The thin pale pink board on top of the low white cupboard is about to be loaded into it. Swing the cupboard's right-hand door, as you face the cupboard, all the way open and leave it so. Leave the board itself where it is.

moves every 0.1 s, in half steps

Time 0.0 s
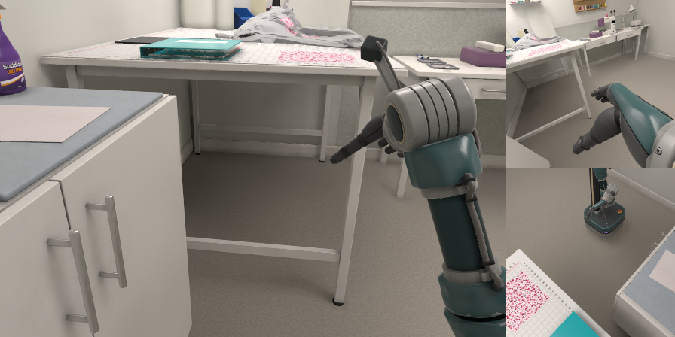C524 R545549398458567561577491564096t515488623i521606624m504606625r487607622l472604602e575591318

R501498498
R488498492500498500500t500506501i500494501m500494500r500494500l500496502
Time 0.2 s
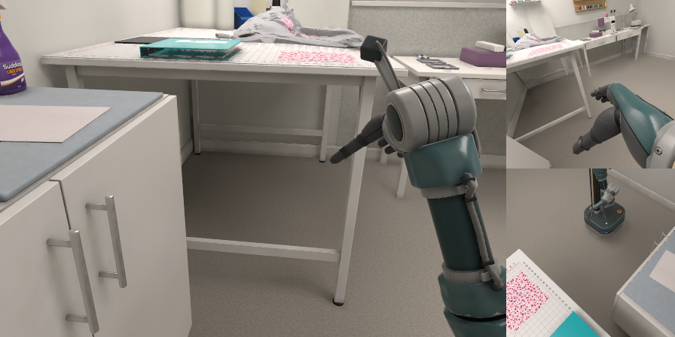C524 R545549398457567561576491564096t515488623i521605624m504606625r487606622l472604602e575591318

R465496484498496499500t500511501i500489501m500488500r500488500l500491504
R439496475499494498500t500511501i500488501m500488500r500488500
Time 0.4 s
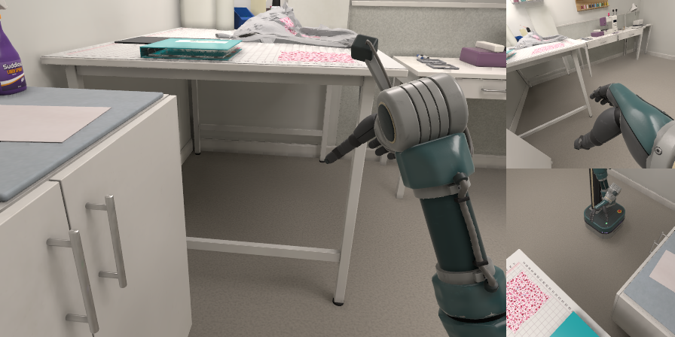C524 R540549396457568560575491565085t515497624i521596626m504597625r487597622l472598605e573590318

R420496467497492495500t500512500i500488500m500488500r500488500l500496502
R410496465497488495500t500512500i500489500m500488500r500488500l501494503e461480491
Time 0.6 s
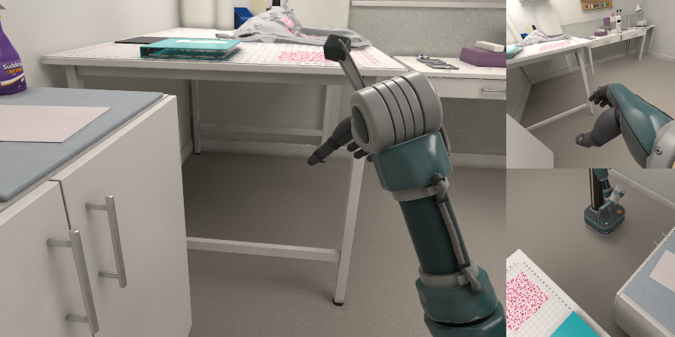C524 R530549392456569557573490568071t515504624i521589626m504590625r488590622l472596606e569588316

R406496466495484495500t500512500i500490500m500488500r500489500l501489503e460480493
R406498466493482494500t500507500i500498500m500498500r500495500e459478491
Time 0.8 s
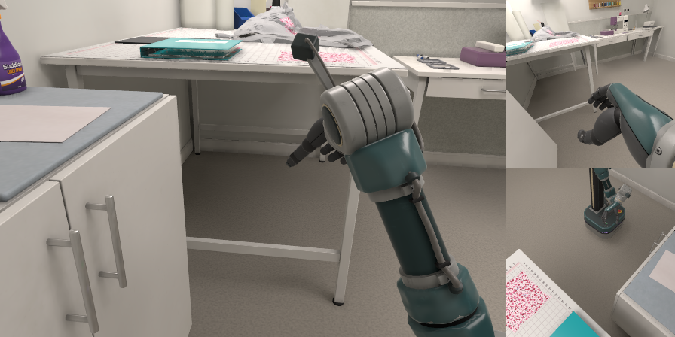C524 R520549389455571553568490572057t515511624i521583626m504582625r488583622l473587609e565586315

R406500466493480494500t501522497i500490499m500495499r500497500l500493500e460476489
R406502466493478494500t500501500i500498500m500498500e461474489
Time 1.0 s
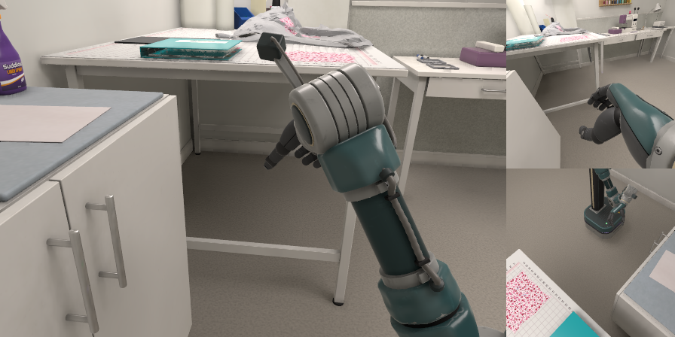C524 R509549385453574548563490577043t515522623i521578625m504581625r488582622l473583609e560583314

R405504467492476492500t501511498i500492499m500493499e465474499
R405506469492474492500t499491501i500503500m500500501e471476523
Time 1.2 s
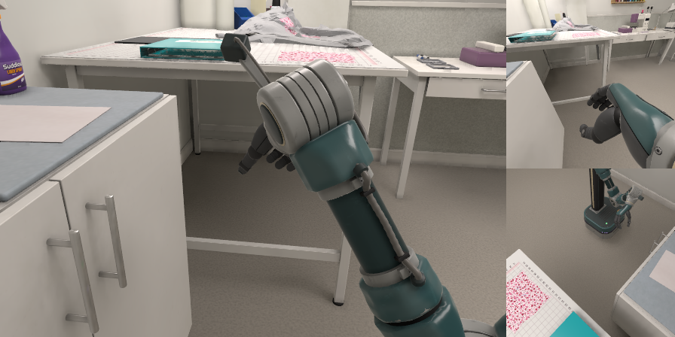C524 R499550382451577542555490583040t516522623i521576625m504578625r488581622l473583609e556580314

R404510471490472491500i500503500m500501500e470476525
R408514474491470489500
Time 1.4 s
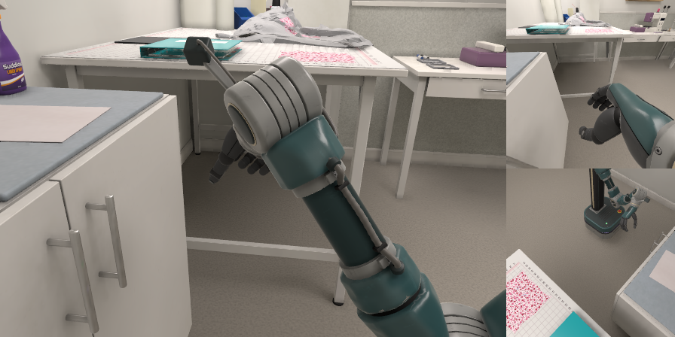C524 R488551379451580534546491588050t515515624i521580625m504580625r488581622l473583609e553578316

R410516473491468489500t500497500
R413520476489466489500
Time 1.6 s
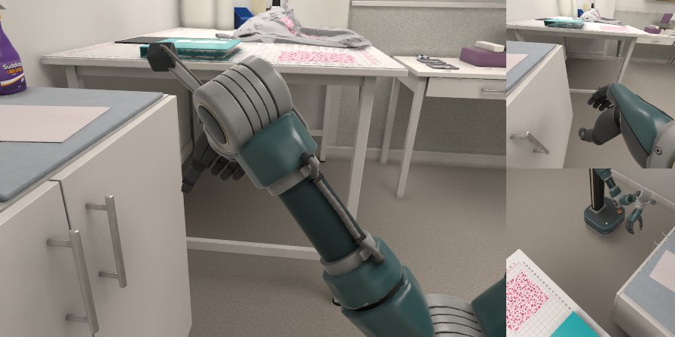C524 R479554376451583525535493593052t515514624i521580625m504580625r488581622l473583609e550575316

R416526481489466489500
R421532486491468489500e478474513
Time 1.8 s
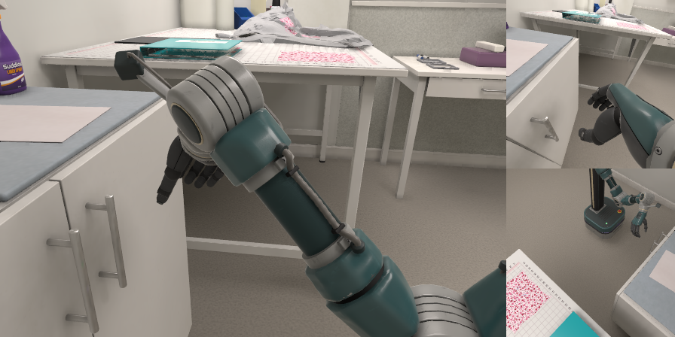C524 R469557374452587516523495597052t515513624i521580625m504580625r488581622l473583609e546572316

R427538488490470491500e487480532
R440540494492476492500e493484546
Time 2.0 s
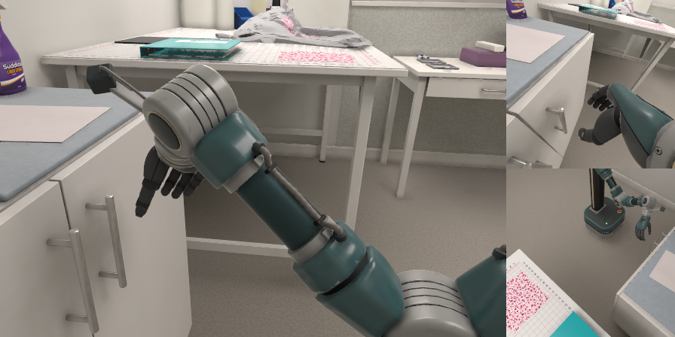C524 R462561373455589508513498599052t515513624i521580625m504580625r488581622l473583609e545569319

R457536498493482494500e500490546
R475524499497488497500e502494532
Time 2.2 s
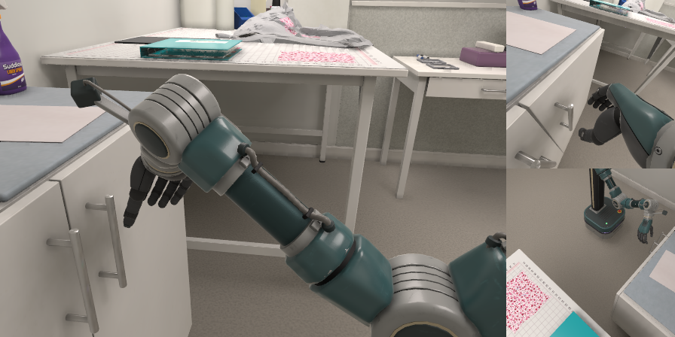C524 R458565373456590504508500600052t515513624i521580625m504580625r488581622l473583609e544568324

R492510500
hold
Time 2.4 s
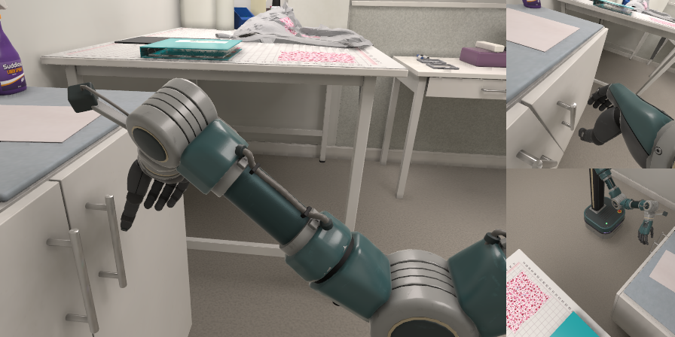C524 R457566373457590503506500600052t515513624i521580625m504580625r488581622l473583609e545568326

hold
hold
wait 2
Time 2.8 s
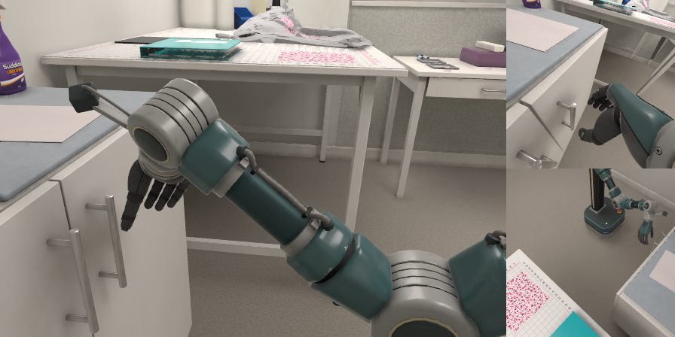C524 R457566373456590503506500600052t515513624i521580625m504580625r488581622l473583609e545568326

R502496499
hold
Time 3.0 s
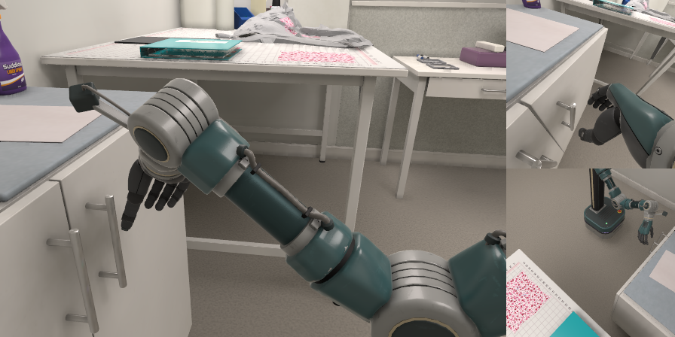C524 R457566373456590503506500600052t515513624i521580625m504580625r488581622l473583609e545568326

hold
hold
R486510498t500504500i500497500m500497500r500497500l500495500e499494512
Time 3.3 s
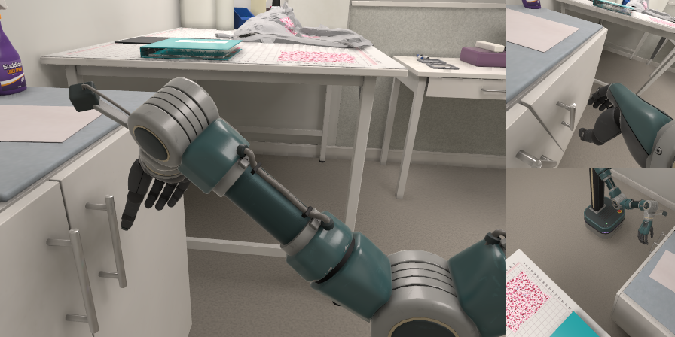C524 R457566373456590503506500600052t515513624i521580625m504580625r488581622l473583609e545568326

R471524498t500505500i500495500m500495500r500495500l500494500e497488524
R461530499t500505500i500495500r500495500l500494500e492480529
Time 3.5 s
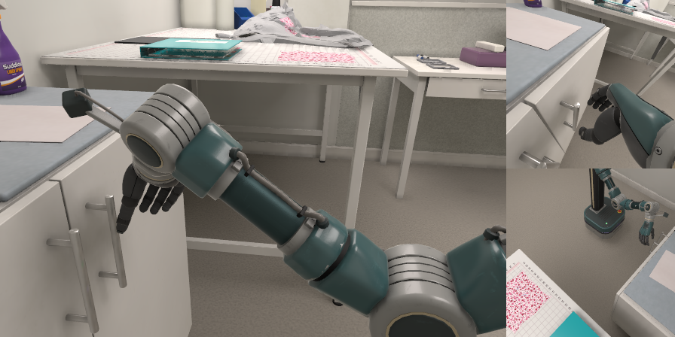C524 R454569373456590503506500600046t515516624i521578625m504577625r488578622l473579609e545567328

R456524500499498502500t500504500i500495500m500496500r500495500l500494500e487476525
R463518500t500504500i500495500m500496500r500495500l500494500e486476519
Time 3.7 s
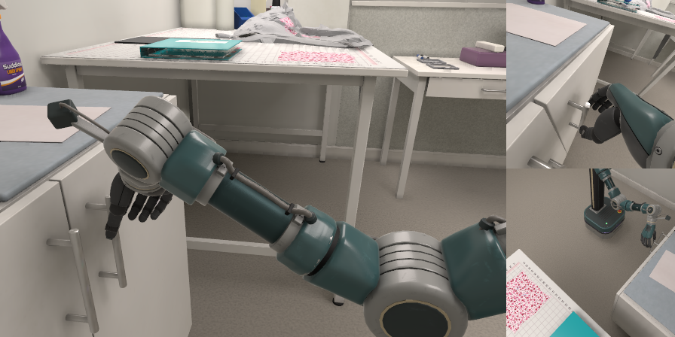C524 R449572373456590503506500600041t515519624i521575625m504575625r488575622l473575609e544565331

R475510499t500504500i500495500m500496500r500495500l500494500e488480513
R488504499500500500500t500504500i500495500m500496500r500495500l500495500e492488506
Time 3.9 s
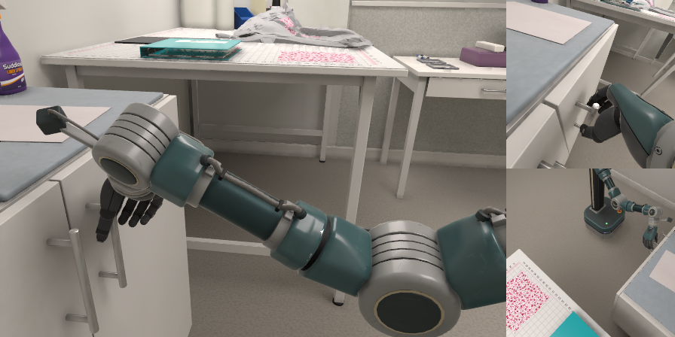C524 R446573373456590503506500600035t515521624i521571625m504572625r488572622l473571609e543562332

Rt500504500i500495500m500496500r500495500l500495500e495494503
Rt500504500i500495500m500496500r500495500l500495500
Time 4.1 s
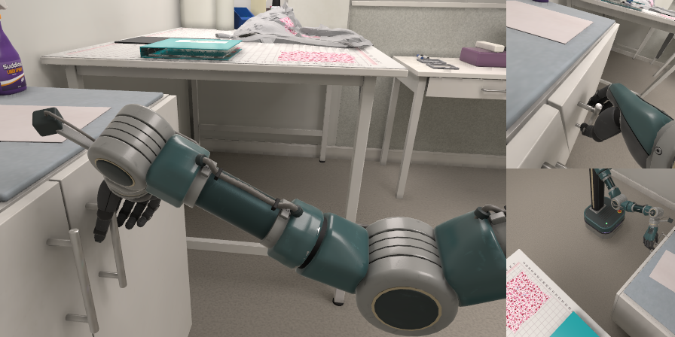C524 R445573373456590502506500600030t515524624i521568625m504570625r488569622l472568609e542562332

Rt500504500i500495500m500496500r500495500l500496500
Rt500505500i500495500m500496500r500495500l500496500
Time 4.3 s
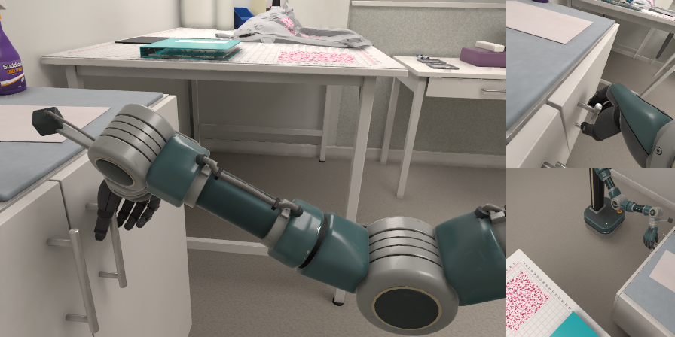C524 R445573373456590502506500600025t515526624i521565625m504567625r488565622l472565609e542562332

Rt500505500i500495500m500496500r500495500l500496500
Rt500505500i500495500m500496500r500495500l500496500
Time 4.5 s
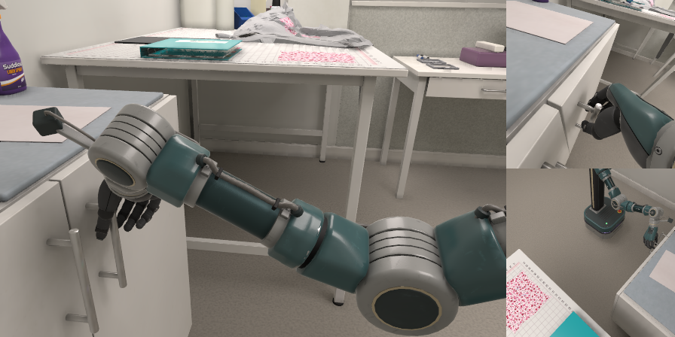C524 R445573373456590502506500600019t515529624i521562625m504565625r488562622l472562609e542562332

Rt500505500i500495500m500496500r500495500l500496500
Rt500505500i500495500m500496500r500494500l500496500
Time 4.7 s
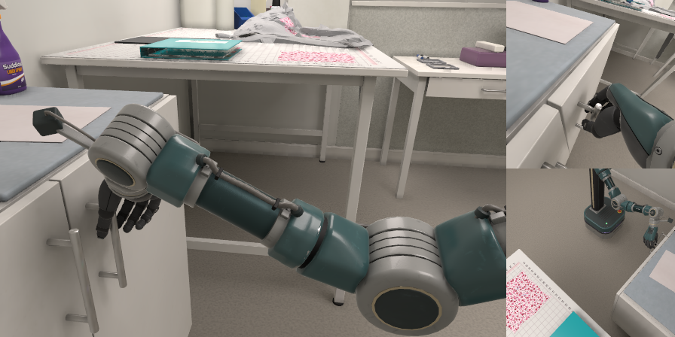C524 R445573373456590502506500600013t515532624i521558625m504562625r488559622l472560609e542562332

Rt500505500i500495500m500496500r500494500l500496500
Rt500505500i500494500m500496500r500494500l500496500
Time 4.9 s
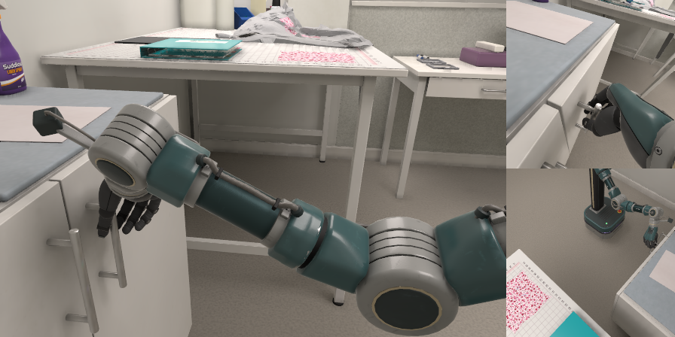C524 R445573373456590502506500600007t515535625i521555626m504559625r488555622l472557609e542562332

R503498497t500505500i500495500m500496500l500496500
R513498497t500505500m500495500
